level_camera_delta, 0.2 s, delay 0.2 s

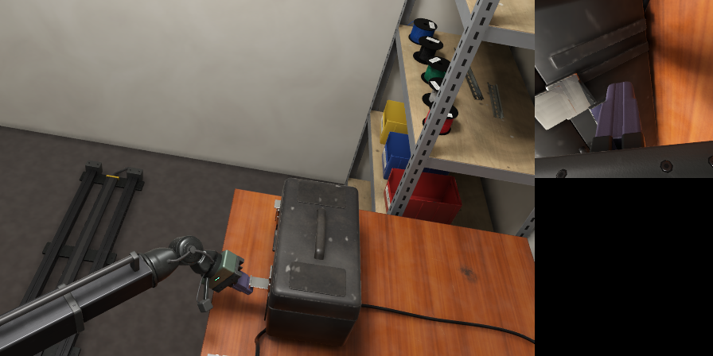R 105 1126 791, 85 51 -9, -51 86 5, 0. Camera 1210, 9 69 72, 99 -13 0

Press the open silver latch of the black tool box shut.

R500469501497500478501
